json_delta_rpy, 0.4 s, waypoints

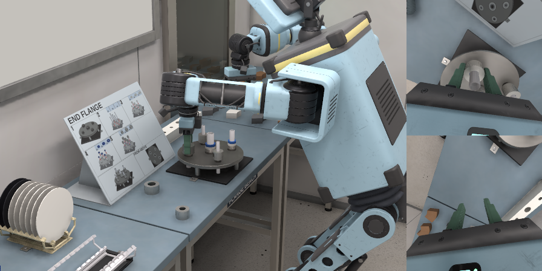R 457 -274 166, 0 1 -100, 71 70 1, 44. L 505 54 80, 0 0 -100, 34 -94 0, 41. Base. Camera -411 1769 908, 42 -83 -37, -90 -45 -1

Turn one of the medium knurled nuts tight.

{"right": {"position": {"x": -0.1, "y": 0.3, "z": 0.0}}, "left": {"position": {"x": -1.0, "y": -0.3, "z": 0.0}, "rotation": {"roll": -0.3, "pitch": 0.4, "yaw": -36.5}, "grip": 0.29}, "base": {"forward": 0.2, "left": -0.1, "turn_left": 0.0}}
